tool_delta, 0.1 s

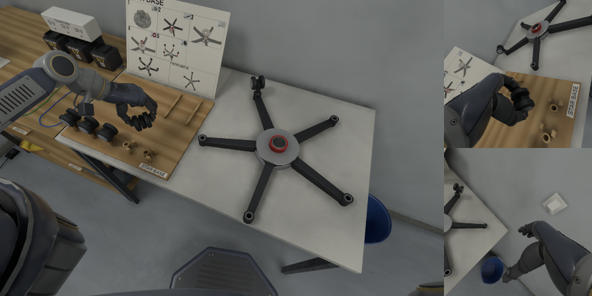R 488 256 289, 0 100 0, 16 0 99, 96, tips 15 -12 123, 21 106 124, 4 106 125, -13 107 122, -28 104 102. L -242 512 420, 0 100 0, -90 0 -43, 41, tips 16 -18 124, 24 -74 125, 7 -74 125, -10 -42 56, -22 -41 51. Base. Head 9 58. Camera 640, 0 85 53, 100 0 0

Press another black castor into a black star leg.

R500500500500500500500 L500482499500500530485t504458484i498522494m498522492r500500500l500500500 B500500500
